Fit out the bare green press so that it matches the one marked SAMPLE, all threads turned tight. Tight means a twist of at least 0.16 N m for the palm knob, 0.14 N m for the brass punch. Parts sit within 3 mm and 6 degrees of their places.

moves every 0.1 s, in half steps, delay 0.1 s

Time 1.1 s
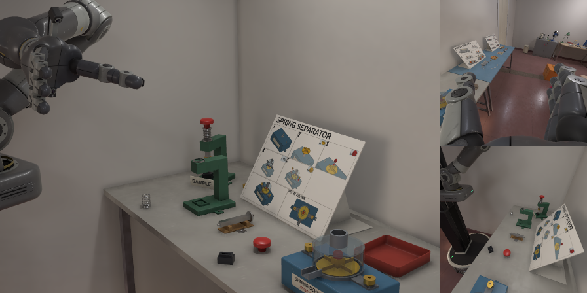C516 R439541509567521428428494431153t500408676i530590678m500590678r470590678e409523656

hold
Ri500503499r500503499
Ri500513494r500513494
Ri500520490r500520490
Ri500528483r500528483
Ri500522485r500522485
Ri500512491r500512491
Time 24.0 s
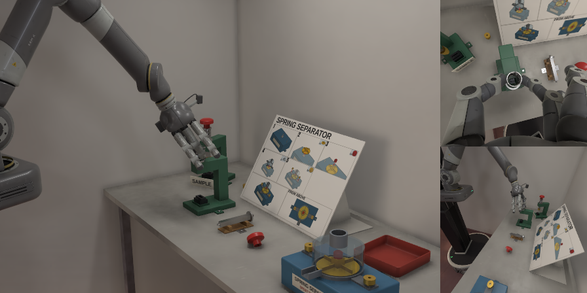C516 R476627698548587511528497404024t500475676i530607670m500522678r470607670e387500644

R500504500
R504502502
R506502502
R504502500502500496500t500504499i500498501m500493498r500498501
R498504498503500490500m500494498
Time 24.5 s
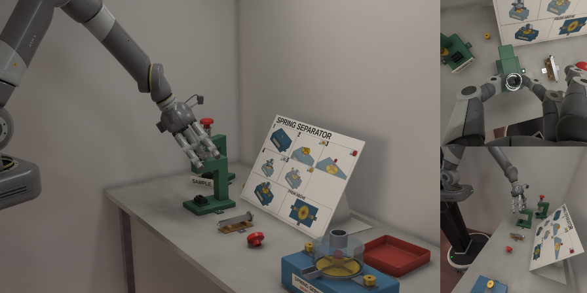C516 R477628698548587511527497404024t500475676i530607670m500522678r470607670e388501644

R494504498503500486500i500498501m500493498r500497502
R494506500503500486500t500505498i500496502m500492497r500496502e454506542
R496510498503500486500t500506498i500494503m500490497r500493503
R496512498503500488500t500507498i500493504m500489496r500493503
R494506500503498490500i500494503m500489497r500494503
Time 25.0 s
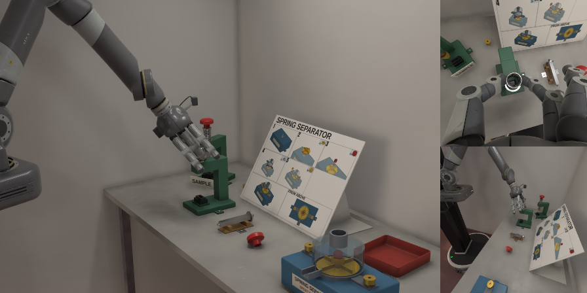C516 R477629698558580514527498404023t500475675i530602672m500522678r470602673e378502654

R496498500502500492500i500495502
Rr500497502
Rt500505499i500498501m500492498
Rt500503500i500502499m500495499r500501499
Rt500503499i500506497r500506497
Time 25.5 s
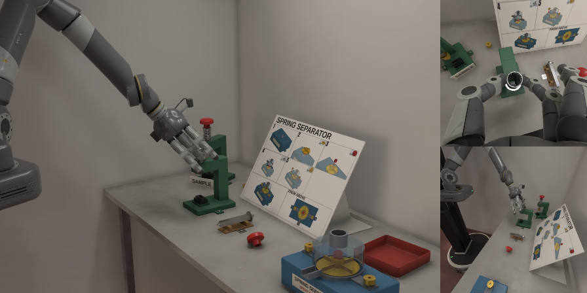C516 R476629698562577516527498404023t500475675i530595676m500521678r470596676e368506663

Ri500508496r500508496
R500500500i500508496m500495498r500508496
hold
Rt500503499i500503498r500503498
R500500500500498500500t500501500i500499500m500498500r500499500
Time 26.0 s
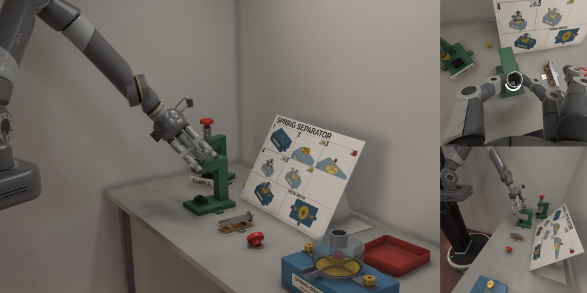C516 R476629698562577516527497404024t500475676i530604671m500522678r470604671e368506663

Rt500499500i500497501m500501500r500498501
Rt500498500m500502500
Rt500497500i500499501m500503500
R492490498t500496500m500504500r500499501
R484480495t500492500i500508496m500509500r500509495
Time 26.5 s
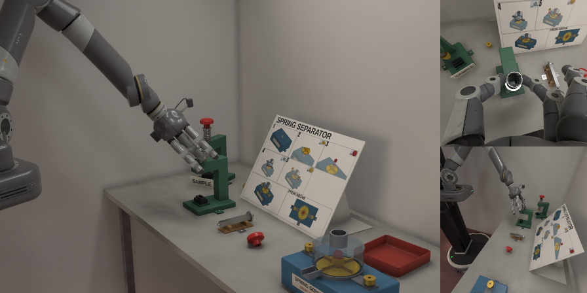C516 R476629698562577516528497404029t500472676i530602672m500525678r470603672e368506663

R482474493498500504500i500515491r500515491
R486474493499500510500i500517489m500505500r500515490
R496474492499500512500t500498500i500513490r500512491
R500482492497500512500i500508493r500508493
R502488498497500512500i500505496
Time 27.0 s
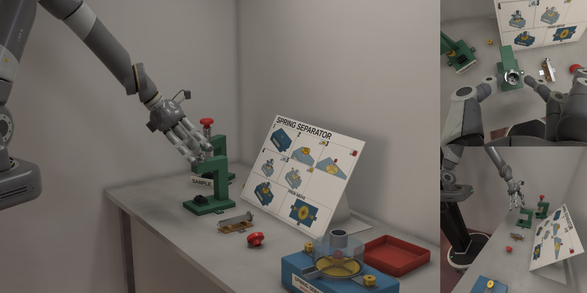C516 R472623696557581515528498404044t500465676i530620661m500532678r470620661e374497647

R506488500497498514500r500503497
R508488496497498514500i500501499
R506488496499498514500
R508490500497498516500i500501499
R512494499495498518500i500503497
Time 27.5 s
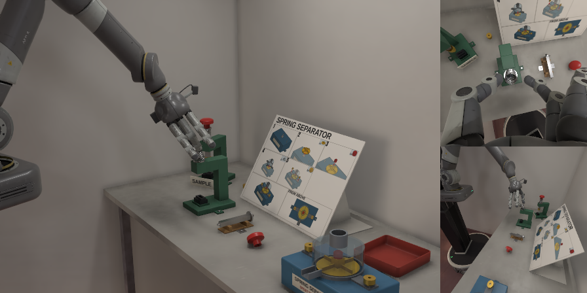C516 R473619695546588513530498404044t500465676i530621660m500532678r470624657e384496636

R514494497495498520500i500503497e549512471
R514494497495498520500i500504496e558518463
R516494497495498522500e566524457
R518494497495498524500i500503497e578534452
R522494495493498524500i500503497e587546447
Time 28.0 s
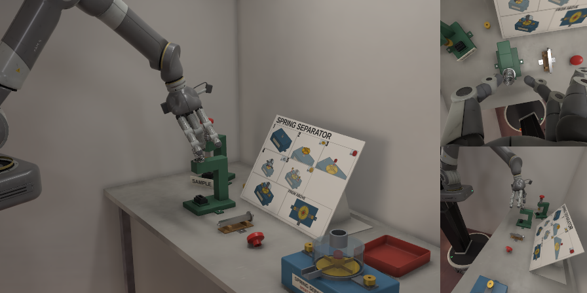C516 R477618695528596509532499405044t500465676i530621660m500532678r470624657e398500627

R524494495493498526500e591558449
R524496495493498526500i500503497e590570455
R524500493493496526500e588582463
R526502491493496528500e587594473
R528502491491496528500i500503497e583608484
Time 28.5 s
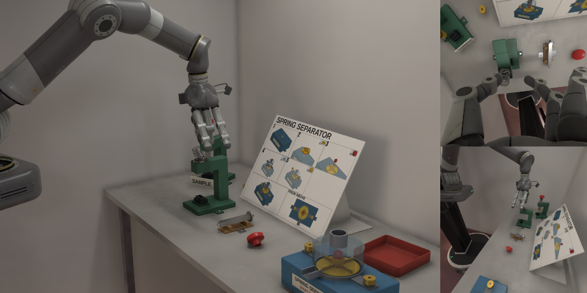C516 R482616693504600503534501406044t500465676i530619662m500532678r470624657e422516615

R527506487491496526500i500503497e574612496
R525512485491496524500i500506494e560612507
R523514485491496522500e551614519
R527520481489496521500e540616530
R533532470489494519500e528608537
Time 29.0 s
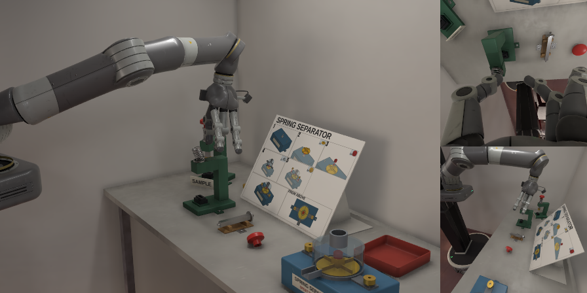C516 R489617688480598496537504407044t500465676i530619662m500532678r470624657e440546613

R536542462491492518500e516600541
R538556454494492508500e515584515
R539570448496490494500e511566471
R537574444501490480500e512550425
R535576450508490470500
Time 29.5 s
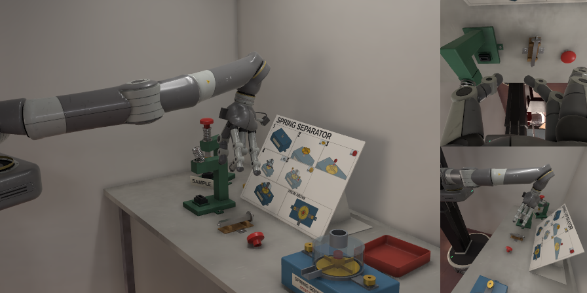C516 R500631675475596490544502410044t500465676i530619662m500532678r470624657e446571616

R534578456512490461500
R532580462516492457500
R525574475516492463500e483580399
R517564487513494471500e483574435
R510552497509496482500
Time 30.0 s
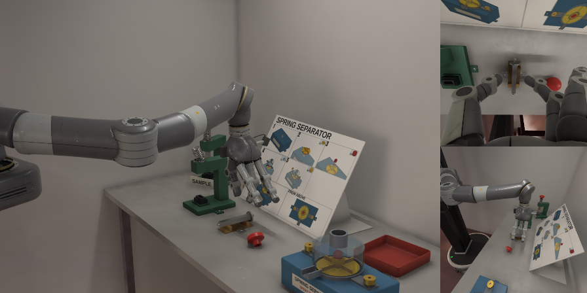C516 R510651663507600501551497414044t500465676i530619662m500532678r470624657e445588587

R502538504
R500520504502500496500
R498508504
hold
hold
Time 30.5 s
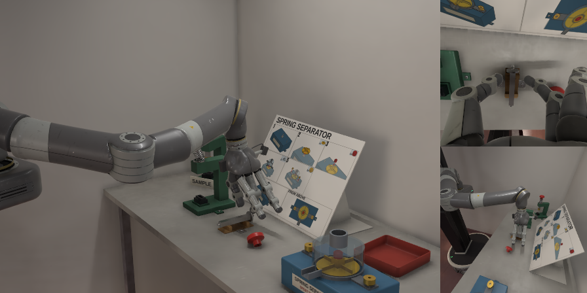C516 R511657663513599504552497414044t500465676i530619662m500532678r470624657e443596581

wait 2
R498498502
R494488500t500499500m500501500
R488474499500500498500
R472456497502500494500e495486472
R454444502506500492500
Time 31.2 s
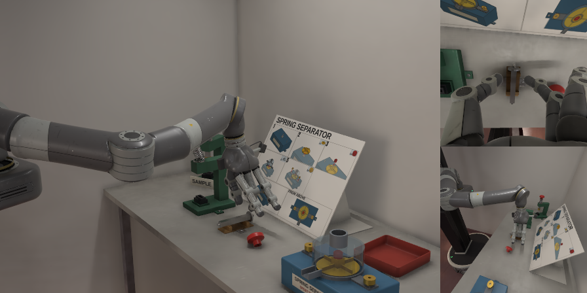C516 R510655663514599504551496414045t500465676i530619662m500533678r470624657e443594580

R436440507509500487500
R422440510509502486500e483478445
R415444514511502483500e481480447
R413450521513500481500e482486455
R413454523515500477500e482490461
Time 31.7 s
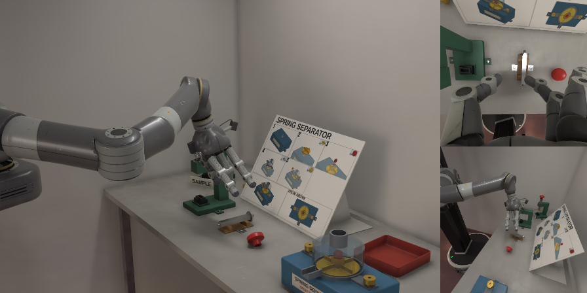C516 R492639666528595512550496413045t500465676i530619662m500533678r470624657e439589566

R415456528517502473500e487494473
R426462536518502469500e491502482
R440470543520502467500e498510498
R452476549522504463500e505522514
R461478554522504461500e512530531
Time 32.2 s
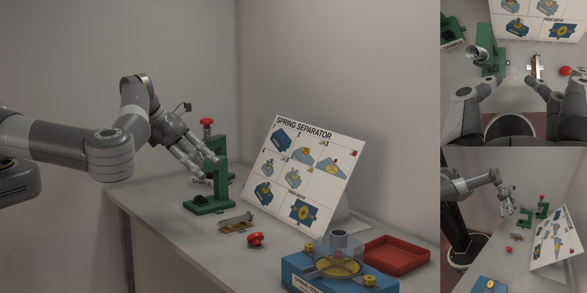C516 R471627675554580526547497412045t500465676i530619662m500533678r470624657e436588559

R471482556520502463500
R479488551518502467500
R492496544515502473500
R504502538509502482500
R513508525505500490500e503524520
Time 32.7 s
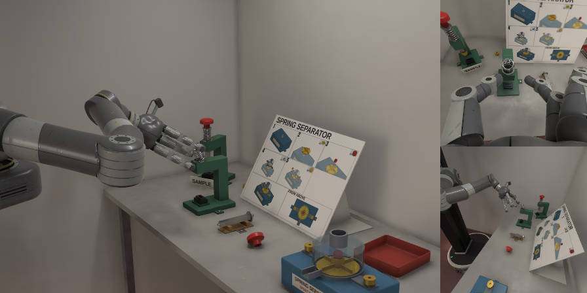C516 R465622689576553536544498410045t500465676i530619662m500533678r470624657e440595570

R515510513
R508506504
hold
hold
hold
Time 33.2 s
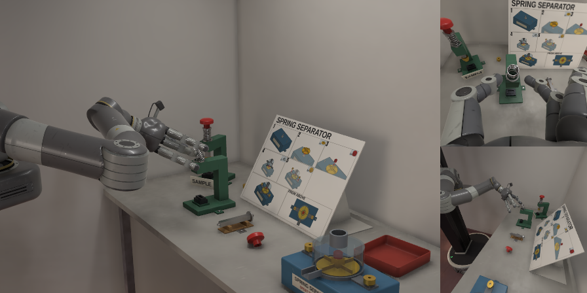C516 R467624693579549537544498410045t500465676i530619662m500533678r470624657e440598572

hold
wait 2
R510506505500502498500t500502499m500496499
R521512511t500505499i500503497m500492498r500496503
R525514515t500502500i500506495m500497500r500501500
R525514515t500504499i500504496m500495499r500498502
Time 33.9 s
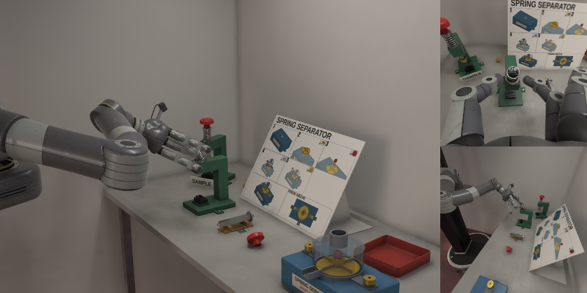C516 R470625694580548537543498410038t500467675i530618663m500528677r470622658e441598574

R521512511500502500500t500500501i500505496m500503501r500502498
R514508507i500503497r500501499
R508504504
hold
Ri500501499
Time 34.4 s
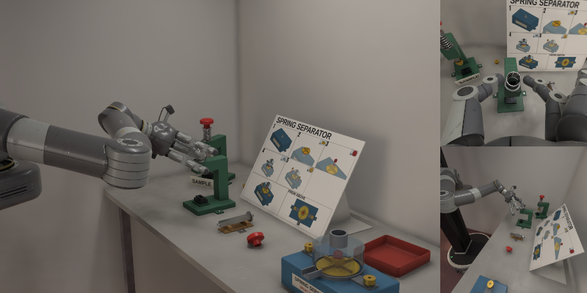C516 R475628696580548536542498409040t500467676i530624657m500530678r470625657e441598576

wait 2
Rt500506500m500495500
hold
Rt500506500m500495500
Rt500506500m500495500
Rt500506500m500495500
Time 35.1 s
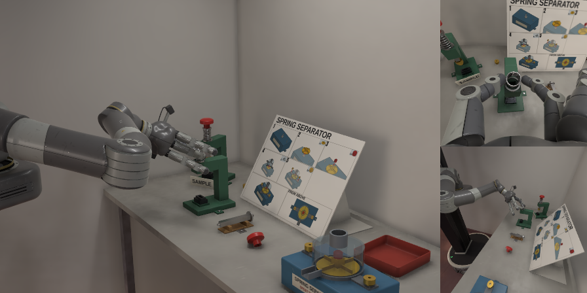C516 R475628697580548536542498409030t500473676i530625657m500526678r470625657e441598576

Rt500506500m500495500
Rt500502499m500497499
Rt500504498i500497503m500493497r500497503
Rt500507497i500493506m500488496r500493506
Rt500508497i500493506m500488496r500493506
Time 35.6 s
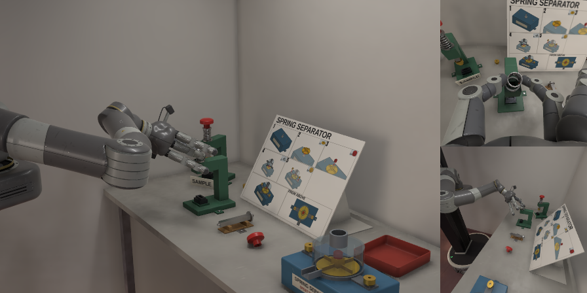C516 R475628697580548536542498409024t500476676i530624658m500523678r470624658e441598576

R500496500500500502500t500509497i500492506m500488496r500492506
R500490500496500508500i500492506r500492506e502496504
R502486502493500516500i500492506r500492506
R504486504487500529500i500492505r500492505
R506486504482502537500i500492505r500492505
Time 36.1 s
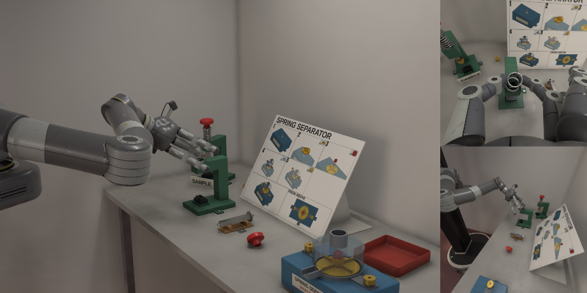C516 R475626697575557534542499409023t500476676i530611668m500523678r470612667e442597576

R508488502480502541500i500492505r500492505e514442533
R506490504482500541500i500492505r500492505e510454534
R506492504484500537500i500493504r500492504e510458530
R504496502487500529500e507466526
R502500502491500520500
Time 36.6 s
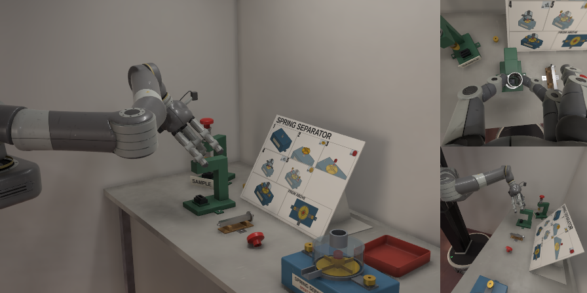C516 R476624697549584522542499409023t500477676i530600674m500523678r470599674e445582584

R502498502495500510500i500498500r500496501
R500502500498500504500
R500500500i500498501r500498501
Ri500497501
hold
hold
